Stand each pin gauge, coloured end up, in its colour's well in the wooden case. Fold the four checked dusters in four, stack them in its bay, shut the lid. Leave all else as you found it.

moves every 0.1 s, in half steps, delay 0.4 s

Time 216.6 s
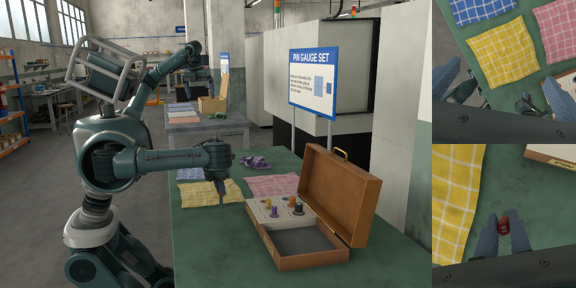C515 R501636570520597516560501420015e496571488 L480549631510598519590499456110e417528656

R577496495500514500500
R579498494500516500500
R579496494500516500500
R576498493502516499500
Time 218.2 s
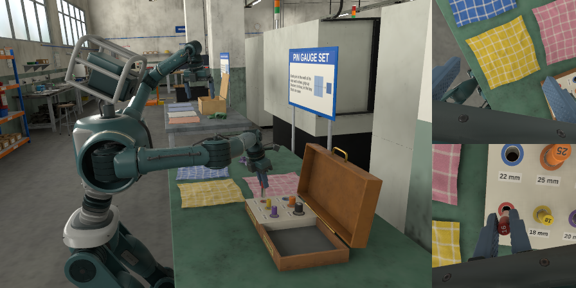C515 R542633566523597512545500411015e495573493 L480549631510598519590499456110e417528656

R501514502
R502518503
R502516503
R501510502
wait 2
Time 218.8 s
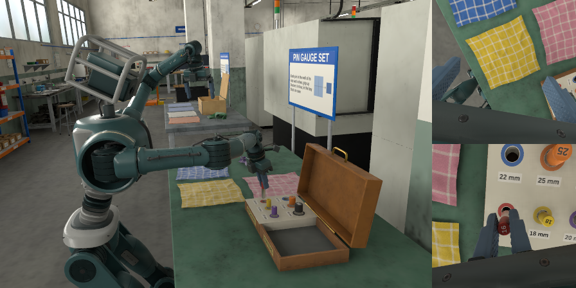C515 R542634566523597512545500411015e495574494 L480549631510598519590499456110e417528656

hold
R500500500
R500504500
R500506500
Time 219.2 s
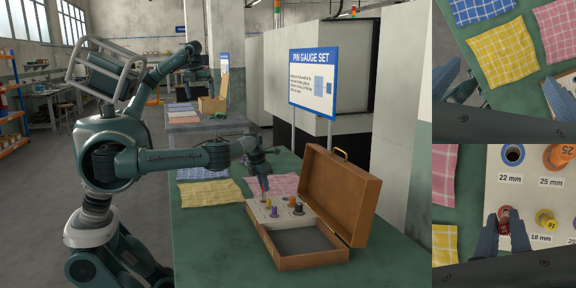C515 R543636566523597512545500411015e495575494 L480549631510598519590499456110e417528656

R500508500
R500506500
R500508500
R500508500
R500510500
R500510500
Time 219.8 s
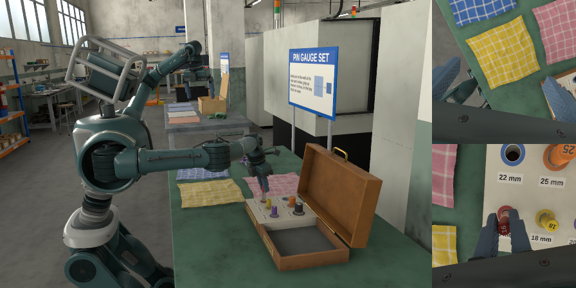C515 R543638566523597512545500411015e495575494 L480549631510598519590499456110e417528656

R498512501
R500512500
R500512500
R500512500
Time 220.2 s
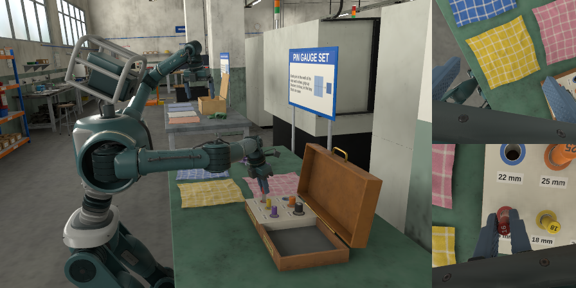C515 R543640566523597512545500411015e495577494 L480549631510598519590499456110e417528656

R500510500
R502510499
R500510500
R500512500
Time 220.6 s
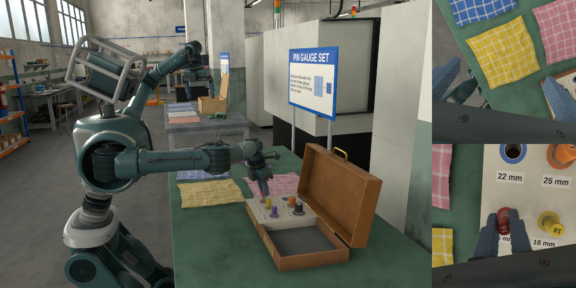C515 R543642566523597512545500411015e495578495 L480549631510598519590499456110e417528656

R500512500
R500512500
R500510500
hold
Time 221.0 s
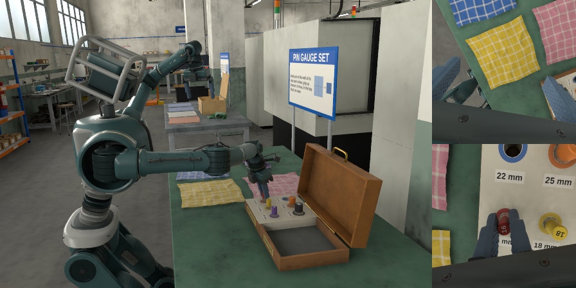C515 R543644566523597512545500411015e495579495 L480549631510598519590499456110e417528656

R500500500
hold
hold
hold
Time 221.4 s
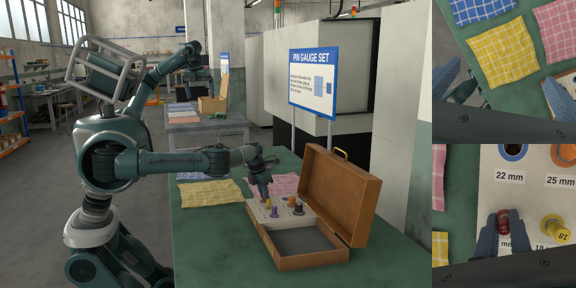C515 R543646566523597512545500411015e495580495 L480549631510598519590499456110e416528656

hold
hold
R500500500500500500521
hold
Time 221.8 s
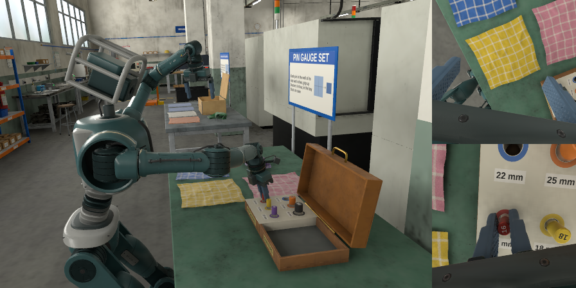C515 R543646566523597512545500411015e495580495 L480549631510598518590499456110e417528656

hold
hold
hold
hold
R499478498
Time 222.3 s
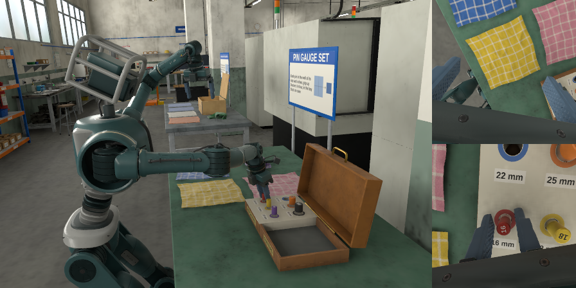C515 R543646566523597512545500411036e495580495 L480549631510598519590499456110e417528656

R499458498
R500446500
R496446498498502501500
R481440479498506504500
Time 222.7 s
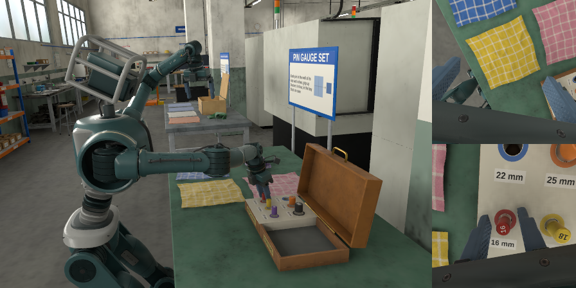C515 R543643566523597512545500411036e495579495 L480549631510598519590499456110e417528656

R465434456499510506500
R455432443499512506500
R453434443497512507500
R454434444496512508500
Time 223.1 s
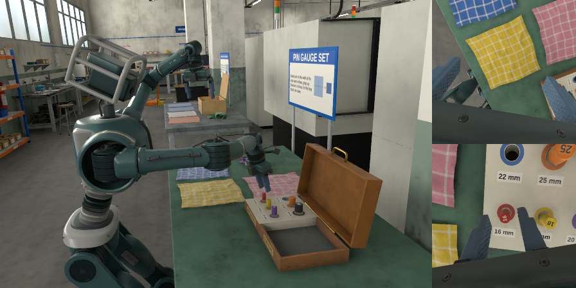C515 R540631564522597510543500409036e496572492 L480549632510598518590499456110e417528656

R453432443496512508500
R453432443497512507500
R451432444497512507500
R452434446497512510500
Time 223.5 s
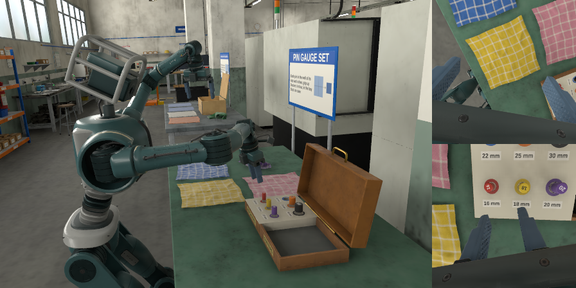C515 R531618553519598508535501406036e496564479 L480549631510598518590499456110e417528656

R454432444497512510500
R454432444496514508500
R453432443497514507500
R452432446497512507500
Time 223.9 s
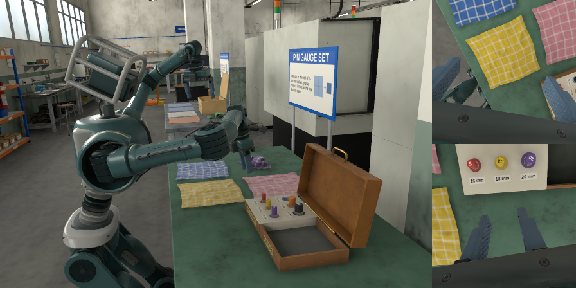C515 R521604542515599505527501404036e493556468 L480549631510598518590499456110e417528656

R456438448497510507500
R472460466497508507500
hold
hold
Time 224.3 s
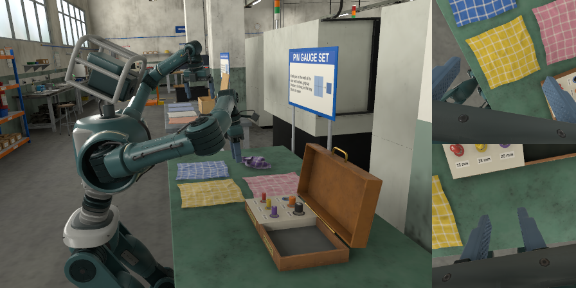C515 R511589530511599502518500402036e489550458 L480549631510598518590499456110e417528656

hold
hold
R500500500
B500501500
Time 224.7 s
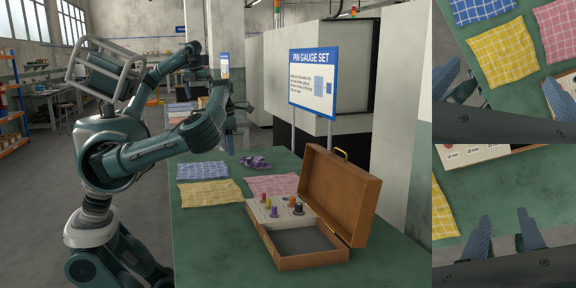C515 R508584526508600501515500401036e487548455 L480549632510598518590499456110e416528656

B499504500
B499508500
B498513500
B497518500
B496522500
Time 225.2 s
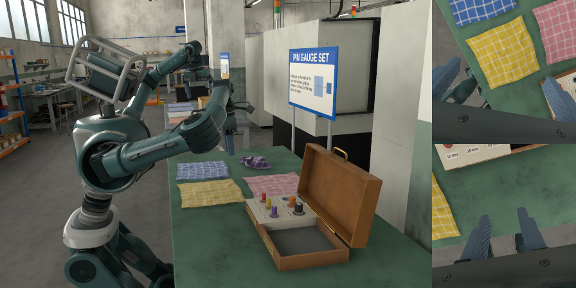C515 R507584527508600501515500401036e487548456 L480549632510598519590499456110e416528657

B496526500
B495529499
B495532499
B495534500
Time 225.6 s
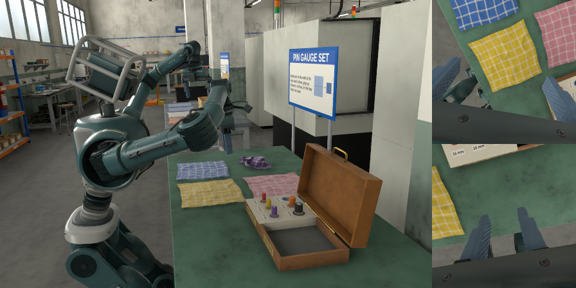C515 R505584533508600501515500401036e484548463 L477549639510598519590499456110e414528664

B494536500
B494537500
B494538499
B494539499
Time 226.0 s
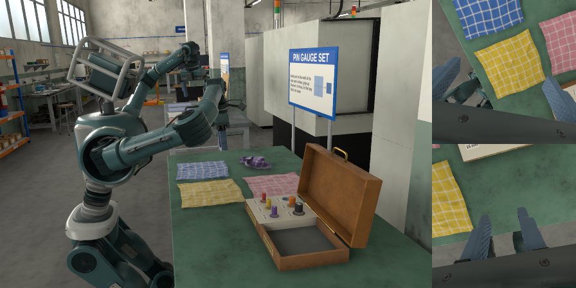C515 R501584546508600501514500401036e480548475 L473549651510598519590499456110e410528676

B494539499
B494538500
B494536500
B494534500
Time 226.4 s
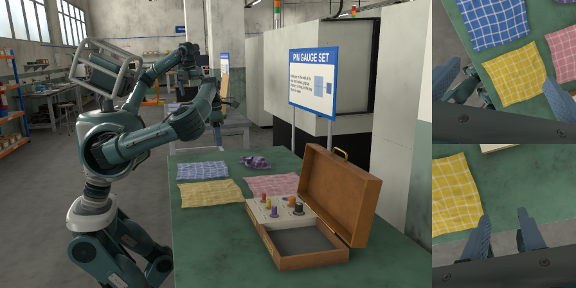C515 R495584563508600501514500401036e475548491 L468549669510598519590499455110e405528692

B495531500
B495529500
B496526500
B496522499
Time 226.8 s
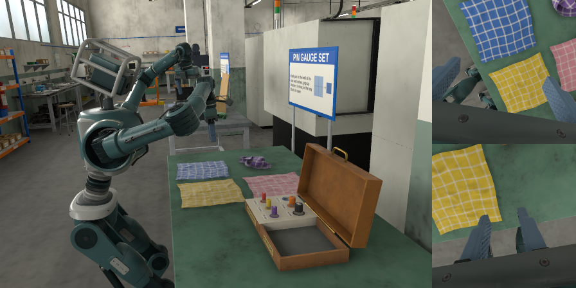C515 R491584577508600501514500401036e470548506 L464549682510598518590499455110e401528707

B497517499
B498513500
B499509500
hold
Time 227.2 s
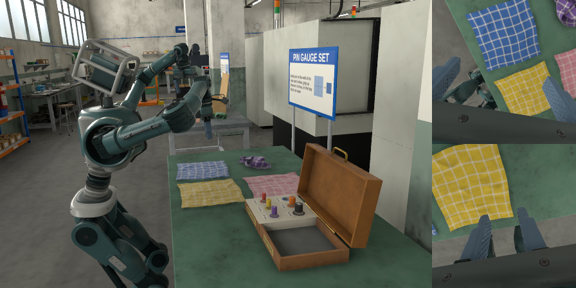C515 R488584587508600501514500401036e467548516 L460549693510598518590499455110e397528718

hold
hold
hold
hold
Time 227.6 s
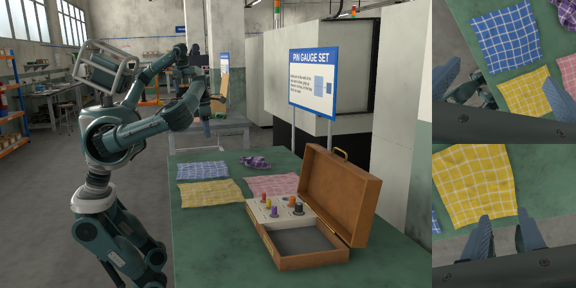C515 R486584591508600501514500401036e465548520 L459549697510598518589499455110e396528722

hold
hold
R502520499500514500505 L507530485498494501460
R503538500501528502500 L514560471496488501460
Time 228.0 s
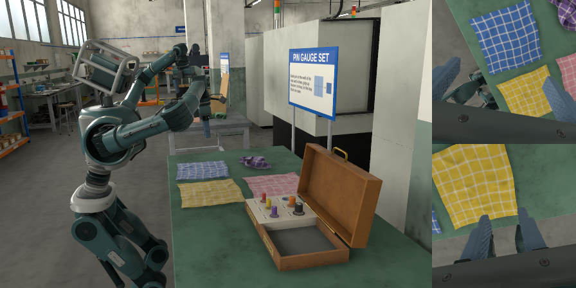C515 R486584591508600501514500401036e465548520 L459549696510598518589499455110e396528721

R504548499501536502500 L518576463496486501460
R504546499501536502500 L518574463496486501460
R502546499501534502500 L515574462496486501460e517506500
R502546499502534503500 L516574464494486499460e518504497
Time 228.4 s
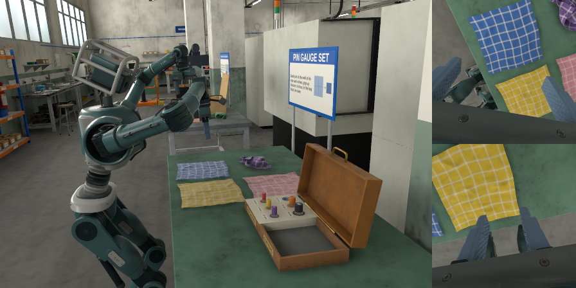C515 R487588591508600500504500400041e466549520 L460555693509598518591499459099e398530722

R503546500502536503500 L516572464494488499500
R503546500501536502500 L518572463496488501500
R503546500501534502500 L518574463494486502500
R502546499501534502500 L518574463496486501500
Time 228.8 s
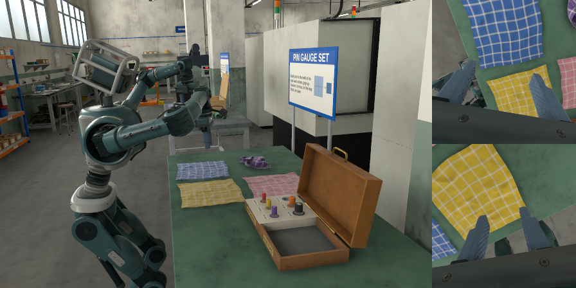C515 R487598591506600500478501402041e467553519 L464571685507599515595499469063e402531722

R504546499503534500500 L516574464494486499500e532508490
R503544500503534500500 L515572462494486499500e532506487
R503544500501536502500 L516572464494486499500e537510486
R503546500501536502500 L516574464496488501500e542512483
